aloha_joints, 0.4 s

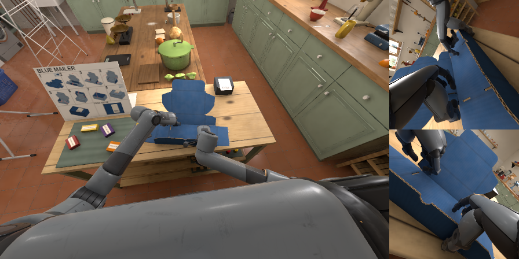R joints 3 31 -55 112 -16 -74 73, 441 -90 797, 3 -1 -100, 99 -14 3, 49, tips 17 2 124, 28 91 124, 6 44 75, -13 40 66. L joints 14 23 -31 101 45 -61 -59, 544 66 820, 36 2 -93, -6 100 0, 13, tips 14 -24 107, 25 -62 108, 6 -44 66, -13 -43 60. Torso joints 708. Head -8 59. Camera 113 -10 1448, 52 -7 -85, -14 -99 0
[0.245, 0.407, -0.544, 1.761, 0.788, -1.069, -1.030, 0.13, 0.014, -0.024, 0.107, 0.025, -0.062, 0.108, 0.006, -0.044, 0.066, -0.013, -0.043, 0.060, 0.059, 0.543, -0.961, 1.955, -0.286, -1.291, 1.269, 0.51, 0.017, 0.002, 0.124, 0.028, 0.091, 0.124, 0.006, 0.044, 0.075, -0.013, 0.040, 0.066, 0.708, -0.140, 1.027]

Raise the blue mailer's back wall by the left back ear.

[0.257, 0.404, -0.542, 1.733, 0.806, -1.069, -1.041, 0.13, 0.017, -0.026, 0.107, 0.025, -0.066, 0.108, 0.006, -0.044, 0.078, -0.013, -0.040, 0.072, 0.072, 0.534, -0.959, 1.928, -0.253, -1.293, 1.255, 0.35, 0.018, 0.007, 0.124, 0.028, 0.092, 0.126, 0.006, 0.044, 0.075, -0.013, 0.040, 0.067, 0.707, -0.140, 1.027]
